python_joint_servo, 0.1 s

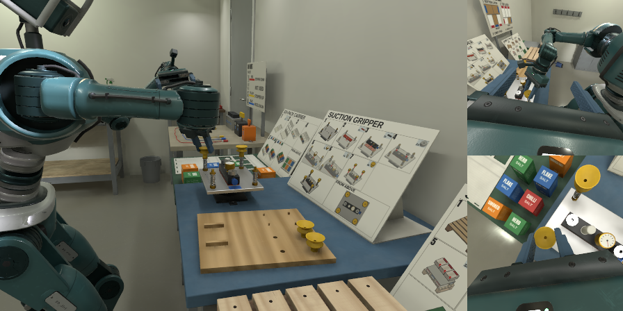R joints 86 29 -88 111 -116 73 52, 480 -17 142, 41 26 -88, 53 -85 0, 37. L joints 51 38 -19 98 -55 85 -53, 434 126 351, -15 -96 -22, -97 18 -14, 110. Torso joints 405. Base. Camera 107 -963 386, 44 86 -26, 89 -45 1
right.servo_j([1.497, 0.513, -1.540, 1.933, -2.026, 1.268, 0.916])
right.gripper.move(0.037)
left.servo_j([0.896, 0.667, -0.327, 1.712, -0.953, 1.491, -0.920])
left.gripper.move(0.110)
torso.move(0.405)
base.move(0.000, 0.000, 0.000)

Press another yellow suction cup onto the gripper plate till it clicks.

right.servo_j([1.500, 0.513, -1.537, 1.933, -2.022, 1.270, 0.915])
right.gripper.move(0.050)
left.servo_j([0.895, 0.667, -0.327, 1.712, -0.953, 1.491, -0.921])
